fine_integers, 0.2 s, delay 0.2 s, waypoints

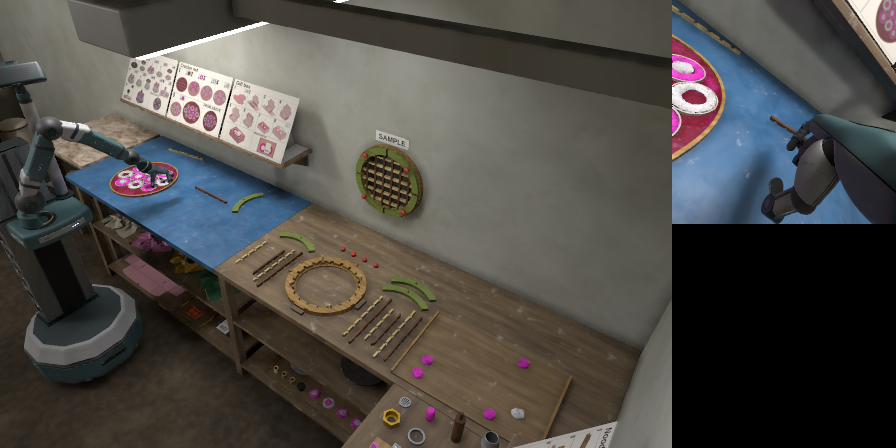R 203 548 101, 0 0 -100, 28 96 0, 29, tips 16 16 107, 16 78 108, 7 43 74. Base. Camera 2211 -556 1393, -51 63 -59, 78 62 -1
20260,54823,10064,-4441,-31088,-66,2941,1597,1615,10681,1602,7780,10764,650,4331,7408,0,0,0

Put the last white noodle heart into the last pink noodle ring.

26244,50795,10046,-6396,-30793,-23,2944,1509,1634,10745,1593,7823,10754,653,4340,7343,-31,0,-4
